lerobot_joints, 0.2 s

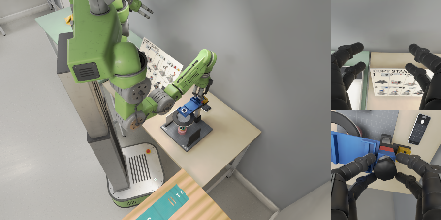R joints -26 -11 75 50 60 -148 47, 469 -5 274, 1 0 -100, 76 65 1, 31, tips 19 -23 147, 18 24 147, -18 24 146, -18 -24 146. L joints 82 -23 80 88 96 -142 115, 287 573 485, 66 31 -69, 42 -91 0, 71, tips 18 43 147, 18 -43 146, -18 -44 147, -18 43 146. Torso joints 818. Base. Camera 58 -767 1203, 16 60 -79, 97 -26 0
{"right_j1.pos": -26.4, "right_j2.pos": -11.0, "right_j3.pos": 74.6, "right_j4.pos": 50.1, "right_j5.pos": 60.3, "right_j6.pos": -148.5, "right_j7.pos": 46.6, "right_grip.pos": 25, "right_thumb_x.pos": 18.8, "right_thumb_y.pos": -23.5, "right_thumb_z.pos": 146.7, "right_index_x.pos": 18.4, "right_index_y.pos": 23.9, "right_index_z.pos": 146.5, "right_middle_x.pos": -18.4, "right_middle_y.pos": 24.0, "right_middle_z.pos": 146.2, "right_ring_x.pos": -18.4, "right_ring_y.pos": -23.7, "right_ring_z.pos": 146.2, "left_j1.pos": 82.3, "left_j2.pos": -22.6, "left_j3.pos": 79.9, "left_j4.pos": 88.1, "left_j5.pos": 95.9, "left_j6.pos": -141.9, "left_j7.pos": 114.8, "left_grip.pos": 56, "left_thumb_x.pos": 18.4, "left_thumb_y.pos": 43.4, "left_thumb_z.pos": 146.6, "left_index_x.pos": 18.4, "left_index_y.pos": -43.4, "left_index_z.pos": 146.5, "left_middle_x.pos": -18.4, "left_middle_y.pos": -43.5, "left_middle_z.pos": 146.6, "left_ring_x.pos": -18.4, "left_ring_y.pos": 43.4, "left_ring_z.pos": 146.2, "t1.pos": 817.8, "forward.pos": 0.0, "left.pos": 0.0, "turn_left.pos": 0.0}

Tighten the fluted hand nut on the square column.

{"right_j1.pos": -26.5, "right_j2.pos": -10.0, "right_j3.pos": 72.4, "right_j4.pos": 51.8, "right_j5.pos": 61.5, "right_j6.pos": -150.1, "right_j7.pos": 20.9, "right_grip.pos": 25, "right_thumb_x.pos": 18.3, "right_thumb_y.pos": -24.0, "right_thumb_z.pos": 146.5, "right_index_x.pos": 18.4, "right_index_y.pos": 23.6, "right_index_z.pos": 146.4, "right_middle_x.pos": -18.4, "right_middle_y.pos": 23.8, "right_middle_z.pos": 146.3, "right_ring_x.pos": -18.4, "right_ring_y.pos": -23.5, "right_ring_z.pos": 146.3, "left_j1.pos": 82.3, "left_j2.pos": -22.7, "left_j3.pos": 79.6, "left_j4.pos": 88.4, "left_j5.pos": 95.7, "left_j6.pos": -141.7, "left_j7.pos": 114.5, "left_grip.pos": 57, "left_thumb_x.pos": 18.4, "left_thumb_y.pos": 43.9, "left_thumb_z.pos": 146.5, "left_index_x.pos": 18.4, "left_index_y.pos": -43.7, "left_index_z.pos": 146.5, "left_middle_x.pos": -18.4, "left_middle_y.pos": -44.0, "left_middle_z.pos": 146.6, "left_ring_x.pos": -18.4, "left_ring_y.pos": 43.7, "left_ring_z.pos": 146.2, "t1.pos": 819.3, "forward.pos": 0.1, "left.pos": 0.1, "turn_left.pos": 0.0}
